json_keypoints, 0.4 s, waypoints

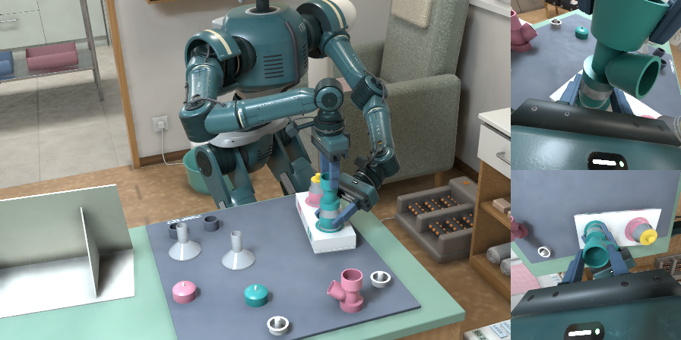R 507 -253 957, 0 0 -100, -90 43 0, 42. L 507 -259 851, -10 -91 -40, -99 11 0, 49. Base. Camera 1396 -1237 1673, -68 58 -46, 67 74 -6
{"right": {"points": [507.2, -252.5, 1076.7, 535.1, -265.9, 956.6, 478.7, -239.3, 956.7]}, "left": {"points": [518.4, -149.5, 900.0, 472.3, -254.8, 851.4, 540.7, -262.3, 851.5]}, "base": [0.0, 0.0, 0.000]}

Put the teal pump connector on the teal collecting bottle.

{"right": {"points": [507.2, -252.5, 1075.7, 539.3, -271.9, 955.6, 474.5, -233.4, 955.7]}, "left": {"points": [519.1, -148.9, 899.5, 475.0, -254.4, 850.5, 539.9, -261.4, 850.7]}, "base": [-0.1, 0.1, 0.000]}
